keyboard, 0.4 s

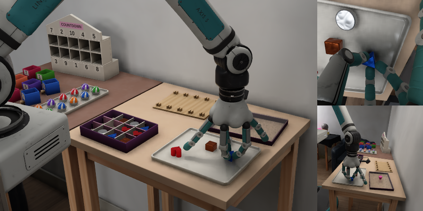R 156 584 976, 0 100 1, 14 1 -99, 16, tips 0 -15 147, 104 -34 136, 10 13 147, -9 13 147, -103 -34 137. Camera 613, -2 42 91, 100 4 0

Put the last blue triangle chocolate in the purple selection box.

> r4 x15
